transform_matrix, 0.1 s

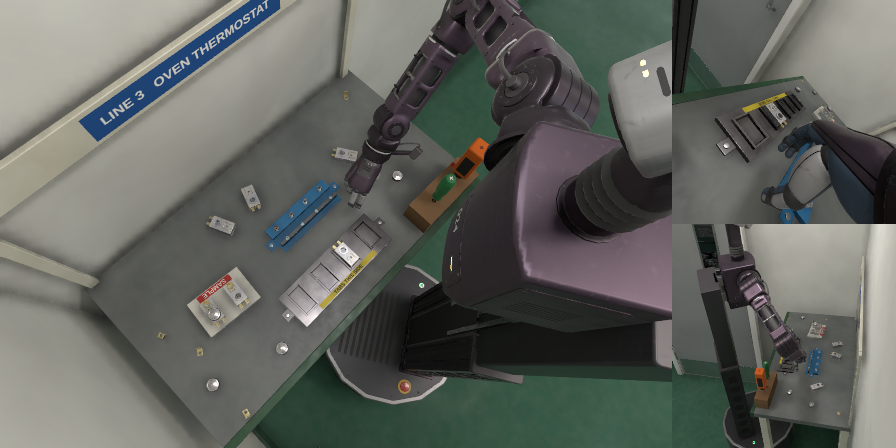R 245 -214 897, 0 0 -100, 30 95 0, 47, tips 13 10 104, 20 69 105, 6 69 105, -8 35 54, -19 34 48. Base. Camera 275 194 1824, 1 -32 -95, -97 -23 6
matrix: -0.952 0.305 0.004 0.245 0.305 0.952 -0.001 -0.214 -0.004 0.000 -1.000 0.897; gripper: 0.047; thumb: 0.013 0.010 0.104; index: 0.020 0.069 0.105; middle: 0.006 0.069 0.105; ring: -0.008 0.035 0.054; little: -0.019 0.034 0.048
base: 0.000 0.000 0.000

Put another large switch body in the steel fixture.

matrix: -0.969 0.248 0.000 0.255 0.248 0.969 0.002 -0.233 0.001 0.002 -1.000 0.898; gripper: 0.048; thumb: 0.013 0.009 0.104; index: 0.021 0.069 0.105; little: -0.018 0.034 0.048
